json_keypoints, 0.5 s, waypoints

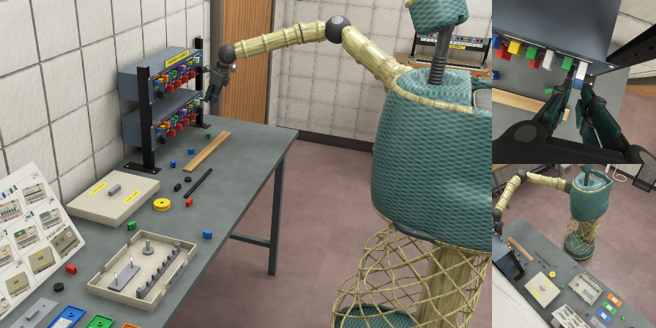R 979 -348 1048, 33 1 -94, 2 -100 0, 18. Base. Camera 83 1638 1851, 30 -83 -46, -93 -35 4
{"arm": {"points": [939.1, -349.1, 1161.0, 978.9, -329.0, 1048.0, 979.6, -367.4, 1047.9]}, "base": [0.0, 0.0, 0.000]}

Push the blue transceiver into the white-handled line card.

{"arm": {"points": [922.6, -349.2, 1158.2, 963.7, -329.2, 1045.6, 964.2, -367.7, 1045.5]}}
